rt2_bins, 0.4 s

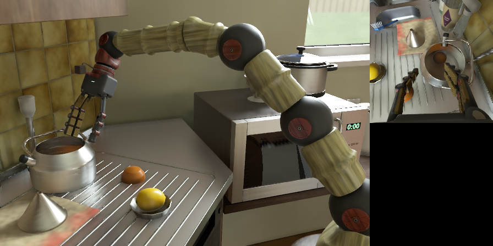R 767 104 141, 4 52 -85, 100 -8 0, 76. Camera 53 769 505, 46 -82 -34, -87 -49 0

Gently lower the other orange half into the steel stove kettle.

0 80 112 113 86 131 128 75
